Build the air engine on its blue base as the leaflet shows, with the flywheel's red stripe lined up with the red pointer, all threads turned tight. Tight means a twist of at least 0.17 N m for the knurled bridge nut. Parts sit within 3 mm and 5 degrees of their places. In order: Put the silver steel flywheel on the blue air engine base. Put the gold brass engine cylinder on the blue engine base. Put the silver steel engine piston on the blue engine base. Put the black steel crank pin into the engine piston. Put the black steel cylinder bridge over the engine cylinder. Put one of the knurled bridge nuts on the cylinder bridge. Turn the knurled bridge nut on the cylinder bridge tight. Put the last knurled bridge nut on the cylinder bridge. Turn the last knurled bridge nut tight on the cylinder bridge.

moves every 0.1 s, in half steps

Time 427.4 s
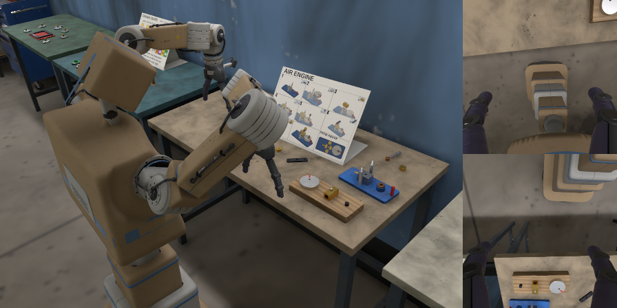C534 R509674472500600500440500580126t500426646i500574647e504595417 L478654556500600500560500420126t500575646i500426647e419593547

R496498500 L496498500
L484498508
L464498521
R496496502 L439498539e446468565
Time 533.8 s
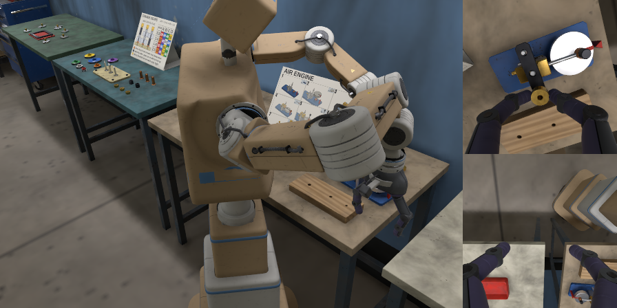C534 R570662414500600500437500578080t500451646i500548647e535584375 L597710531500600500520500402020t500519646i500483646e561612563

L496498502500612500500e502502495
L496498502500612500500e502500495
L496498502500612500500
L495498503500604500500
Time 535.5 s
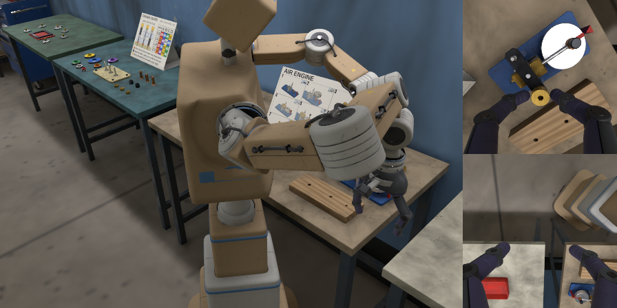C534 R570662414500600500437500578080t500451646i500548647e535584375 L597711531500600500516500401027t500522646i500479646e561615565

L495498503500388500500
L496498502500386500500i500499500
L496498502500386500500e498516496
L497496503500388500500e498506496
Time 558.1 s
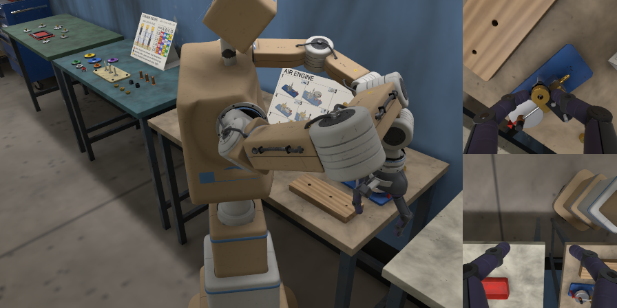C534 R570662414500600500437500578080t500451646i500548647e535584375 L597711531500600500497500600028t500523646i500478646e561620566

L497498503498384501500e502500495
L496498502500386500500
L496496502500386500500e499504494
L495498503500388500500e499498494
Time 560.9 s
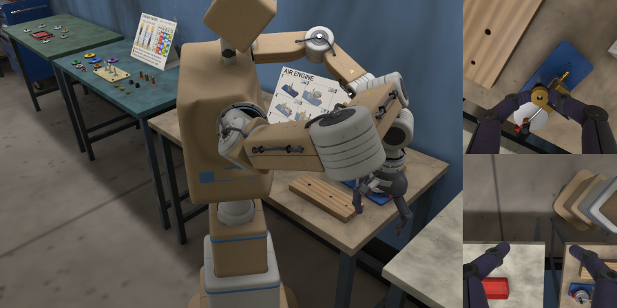C534 R570662414500600500437500578080t500451646i500548647e535584375 L596711531500600499531500595017t500517645i500483646e561612564

L498496501502600499500e501508493
L498496501499602498500
L498496501500602500500e501500493
L498496501500600500500e502506495
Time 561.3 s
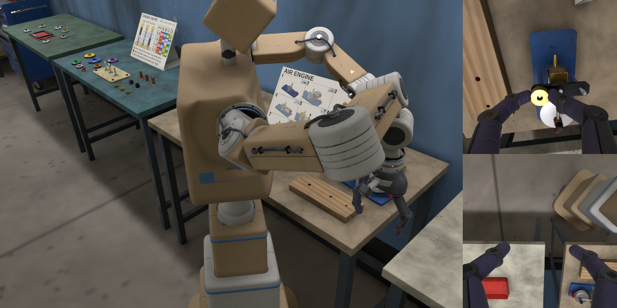C534 R570662414500600500437500578080t500451646i500548647e535585375 L597711531500600500588500547017t500517645i500483646e561612563

L496496502499600498500e500504500
L496496502499600498500e501498497
L496496502501600497500e497502493
L498496501501600497500e501506497
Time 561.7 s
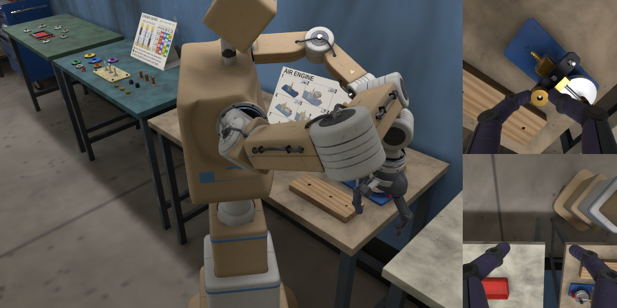C534 R570662414500600500437500578080t500451646i500548647e535584375 L597711531500600500596500473017t500517645i500483646e561612563

L496494502500600500500e501506497
L496496502500600500500e500504496
L496496502500596500500
L496496502500580500500e502500495
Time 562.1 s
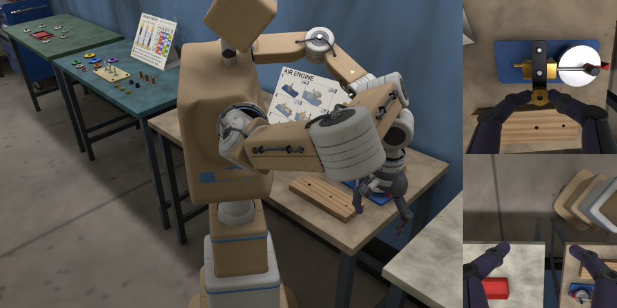C534 R570662414500600500437500578080t500451646i500548647e535584375 L597711531500600500554500416017t500517645i500483646e561612563

L496496502499560498500
L496496502499546498500t500473486i500540475
L496496502500538500500t500478490i500534482e503502497
L496496502500534500500t500484494i500526489
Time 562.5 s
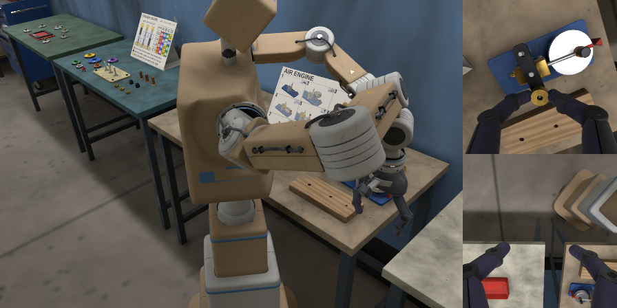C534 R570662414500600500437500578080t500451646i500548647e535584375 L597711531500600500523500403018t500518645i500483646e561612563

L496496502498532501500e503506501
L496496502500534500500t500485494i500523490
L496496502500532500500i500524489
L496496502500534500500e501506497
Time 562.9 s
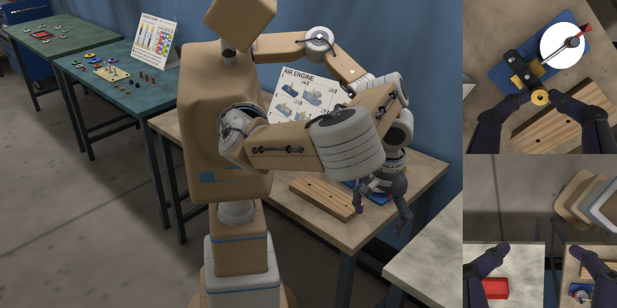C534 R570662414500600500437500578080t500451646i500548647e535584375 L597711531500600500498500400019t500518645i500483646e561611563

L496496502499534498500t500483493i500526488
L496496502499532498500t500480491i500531484
L495496503500532500500t500476488i500535480
L495496503500534500500t500473486i500539476e502506499
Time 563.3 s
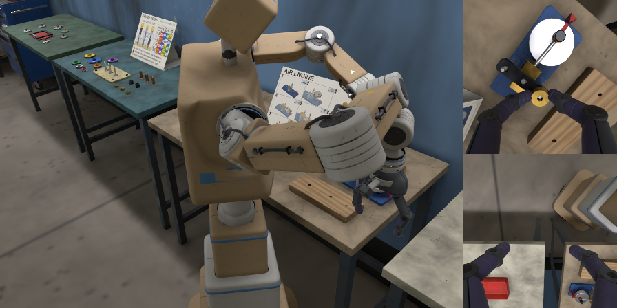C534 R570662414500600500437500578080t500451646i500548647e535585375 L597711531501600500474500404018t500518645i500483646e561611563

L493496503500534500500t500470484i500542473
L493496503499532503500t500468481i500546468
L493496503501534502500
L493496503500534500500
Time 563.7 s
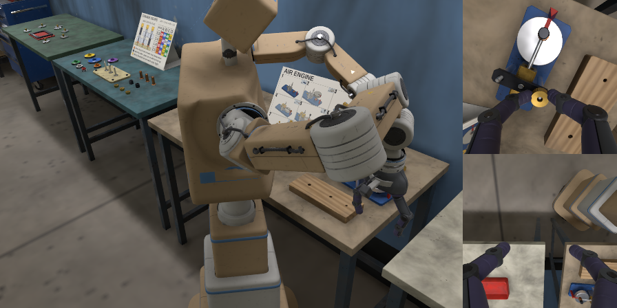C534 R570662414500600500437500578080t500451646i500548647e535584375 L597711531500600500451500413017t500517645i500484646e561611563

L491496504500532500500t500469482
L492496506500524500500
L492496506500516500500
L492496506501512502500
